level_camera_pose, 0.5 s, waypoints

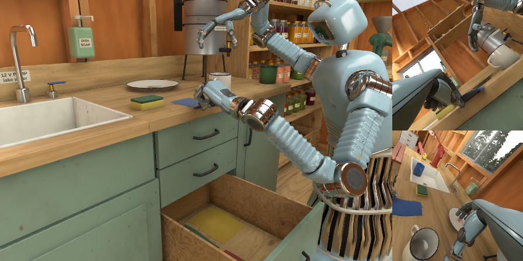R 88 40 1186, 0 100 0, -100 0 -3, 108, tips 16 23 126, 25 155 127, 7 155 127, -11 156 122, -28 156 103. L 20 213 905, -48 69 54, 46 72 -52, 0, tips 17 -75 127, 18 -95 128, 7 -71 79, -9 -62 65, -21 -61 57. Camera 1113, 0 32 95, 100 0 0
R522510546500600500400500497108t500500500i500500500m500500500r500500500l500500500 L505553476452569554546572448000t500500500i500500500m500500500r500500500l500500500

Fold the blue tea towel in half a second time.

L503548478471590533559544433000t499496499i500505499m500501497r499500499l501500499
